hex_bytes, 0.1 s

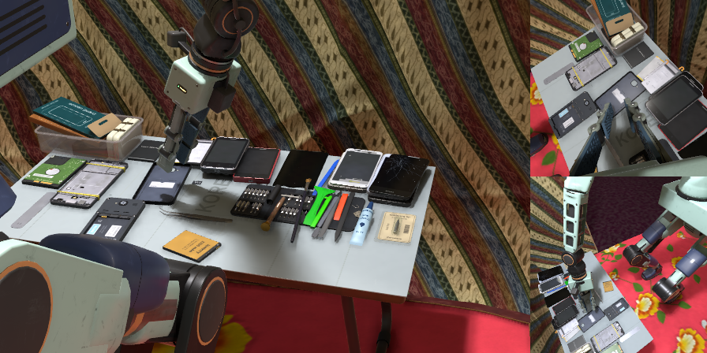R -156 577 1147, -36 91 21, 57 3 82, 27. Camera 644, -1 48 88, 100 2 0

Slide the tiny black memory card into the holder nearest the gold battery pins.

7D98637FB85080B72ECD4
